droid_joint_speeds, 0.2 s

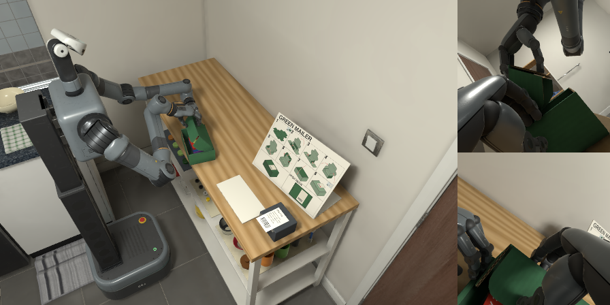R joints 33 22 -61 115 -12 -101 78, 513 2 1019, 24 -6 -97, 95 -19 25, 43, tips 16 17 123, 26 76 125, 6 76 124, -15 75 121. L joints 36 22 -11 52 113 -95 -95, 553 85 927, -13 -74 -66, 12 64 -75, 25, tips 16 -27 123, 25 -67 124, 6 -70 126, -13 -41 67. Torso joints 745. Base. Camera 48 -1223 2113, 34 62 -71, 87 -48 0

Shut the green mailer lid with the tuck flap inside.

[-0.06, 0.05, -0.14, 0.02, -0.21, 0.05, 0.10, 0.60, 0.006, 0.010, 0.002, 0.000, -0.005, 0.001, 0.000, 0.000, 0.000, 0.000, -0.016, 0.000, 0.00, 0.00, 0.00, 0.01, 0.00, 0.00, 0.00, 0.90, 0.000, 0.000, 0.000, 0.000, 0.000, 0.000, 0.000, 0.005, -0.003, 0.000, 0.000, 0.000, -0.001, 0.000, 0.000, 0.00]
